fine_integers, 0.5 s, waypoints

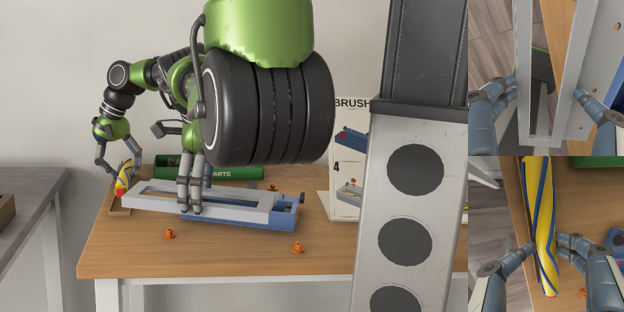R 582 -251 64, -19 -12 -97, -84 -50 23, 27, tips 0 -22 144, 12 22 147, -12 22 146. L 240 -15 149, 0 0 -100, 21 -98 0, 77, tips 0 47 145, 12 -47 147, -12 -47 147. Base. Camera -152 713 474, 39 -87 -29, -91 -42 3
58224,-25094,6399,25534,-14468,-1627,2737,0,-2227,14435,1152,2210,14653,-1152,2229,14645,23964,-1457,14934,-31219,-3355,8,7657,0,4668,14497,1152,-4701,14670,-1151,-4699,14670,0,0,0

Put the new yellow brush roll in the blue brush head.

52866,-25119,9989,29164,-4421,-653,1358,0,348,13269,1152,179,13879,-1152,202,13874,23875,-1453,14983,-31239,-3220,-15,6215,0,1736,13929,1151,-2290,14375,-1152,-2287,14375,-17,2,2
